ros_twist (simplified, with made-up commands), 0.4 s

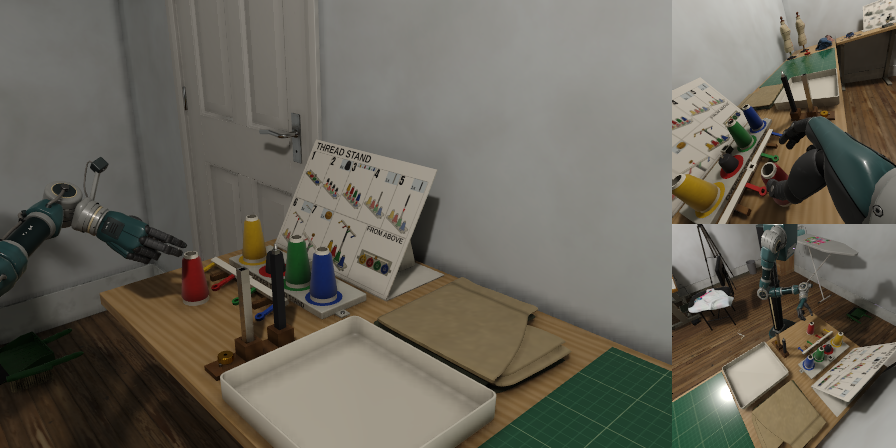R 390 -298 926, 74 -34 -57, -41 -91 1, 55, tips 15 12 124, 24 82 125, 7 82 125, -10 40 66, -21 39 60. Base. Camera -473 -1095 1384, 84 41 -35, 43 -90 -2

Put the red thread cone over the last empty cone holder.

twist: {linear: {x: 0.052, y: -0.019, z: -0.095}, angular: {x: 0.00, y: 0.00, z: 0.00}}
gripper: {position: 0.055}
thumb: {thumb_x: 0.000, thumb_y: 0.000, thumb_z: 0.000}
index: {index_x: 0.000, index_y: 0.000, index_z: 0.000}
middle: {middle_x: 0.000, middle_y: 0.000, middle_z: 0.000}
ring: {ring_x: 0.000, ring_y: 0.000, ring_z: 0.000}
little: {little_x: 0.000, little_y: 0.000, little_z: 0.000}
cmd_vel: {linear: {x: 0.000, y: 0.000}, angular: {z: 0.000}}
